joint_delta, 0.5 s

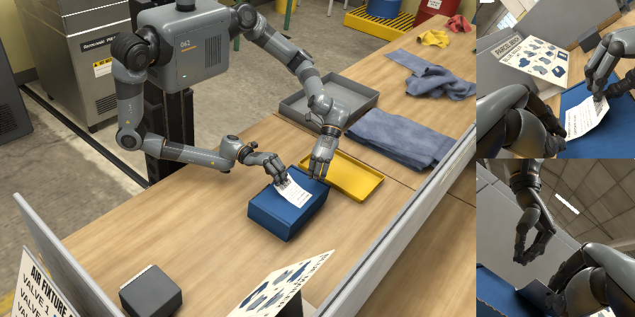R joints -3 13 -45 90 -100 -43 110, 526 2 934, 83 6 -56, 55 3 83, 0, tips 16 41 123, 24 53 124, 6 54 125, -13 50 120. L joints 33 46 -38 101 77 -51 -27, 593 77 956, 9 -19 -98, -41 89 -21, 0, tips 17 -40 123, 24 -52 125, 6 -50 124, -13 -52 121. Torso joints 734. Base. Camera 1058 -769 1804, -53 55 -65, 69 72 5

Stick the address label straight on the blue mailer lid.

R499500499501500500499500t503508497i499493497m500495497r500500500 L529429450459429523544501t500497499i500502499m500500499r499499500 B500500500
